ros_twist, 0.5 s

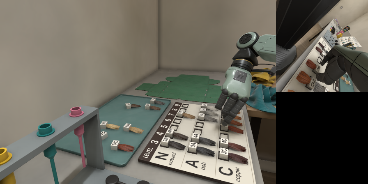R 238 208 854, 9 27 -96, -95 33 0, 17, tips 19 31 148, 20 83 150, 8 51 84, -13 48 77. Base. Camera -369 423 1149, 94 12 -32, 12 -99 -3

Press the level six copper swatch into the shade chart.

twist: {linear: {x: 0.037, y: -0.023, z: -0.041}, angular: {x: -0.03, y: -0.10, z: 0.00}}
gripper: {position: 0.018}
thumb: {thumb_x: 0.000, thumb_y: 0.000, thumb_z: 0.000}
index: {index_x: 0.000, index_y: 0.000, index_z: 0.000}
middle: {middle_x: 0.000, middle_y: 0.002, middle_z: 0.006}
ring: {ring_x: 0.000, ring_y: 0.000, ring_z: 0.002}
cmd_vel: {linear: {x: 0.000, y: 0.000}, angular: {z: 0.000}}
